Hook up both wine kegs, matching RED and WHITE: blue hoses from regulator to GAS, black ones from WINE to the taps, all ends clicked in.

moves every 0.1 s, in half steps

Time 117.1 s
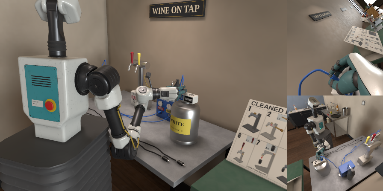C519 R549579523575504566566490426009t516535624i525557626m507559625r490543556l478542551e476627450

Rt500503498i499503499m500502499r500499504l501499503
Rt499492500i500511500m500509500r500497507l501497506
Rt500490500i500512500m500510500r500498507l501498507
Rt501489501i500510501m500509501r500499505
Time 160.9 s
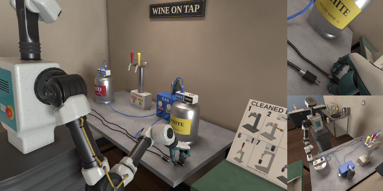C519 R539650460511599498575493566030t515524624i523569625m507569626r490540566l479539560e465622386

hold
R497500500500500500500
Rt500504500i500497500m500497499
Ri500498500m500496499r500500499
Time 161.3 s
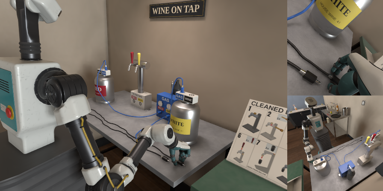C519 R539650460511599498575494566029t515525624i523569625m507568626r490540566l479539560e465622386

Rt501510498i500496499m500494498r500500497l500500497
Rt502516496i499493498m499492497
Rt502518495i499491498m499491497r500500497l501500497
R499496502r500500497l501501497
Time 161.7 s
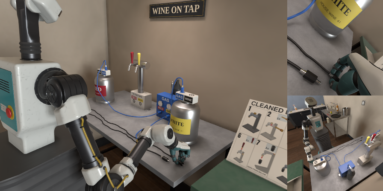C519 R539651460511599498575494566011t516536622i523561624m506562624r490540563l479539557e465622386

Ri500495499m500492498
Rt500511496i500495498m500491497r500500497l500500498
Ri499494498r500501497l500500498
Rt500512496i499494499m500491497l500500498
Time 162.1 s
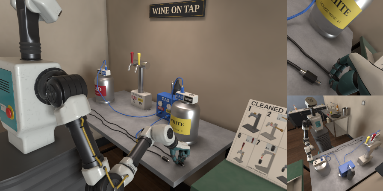C519 R539650460511599498575493566010t516536622i523560624m506561624r490540559l479540554e465622386

R499492502i499495499r500501498l500501498
R497474500
R497448500t500514495i499494498m499490496r500501498l500501498
R497418500498498506500
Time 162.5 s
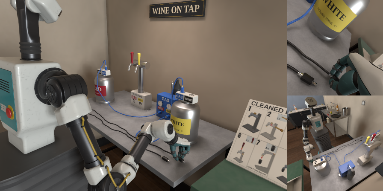C519 R539644460510599498575494566010t516536622i523560624m506561625r490541557l478541552e467621385

R497396500494494516500
R495382503493490530500r500502499
R489378504489486543500
R488372505491484545500
